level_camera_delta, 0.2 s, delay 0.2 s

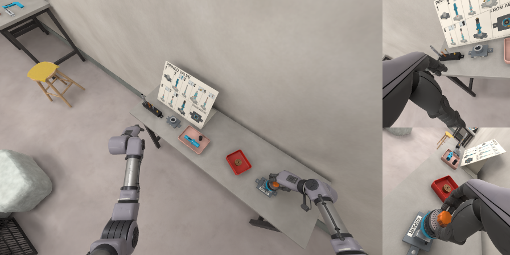R 444 901 121, 1 100 0, -75 1 67, 35, tips 15 21 124, 23 72 126, 5 72 125, -11 40 66, -27 37 59. L -276 817 338, 0 100 0, 4 0 -100, 96, tips 15 12 123, 26 -105 124, 5 -106 125, -16 -106 122, -40 -102 103. Base. Camera 1033, 0 89 45, 100 0 0

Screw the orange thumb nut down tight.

R501499500500395501499t500499500i500500500r500500500l500501500 L500500500 B500500500
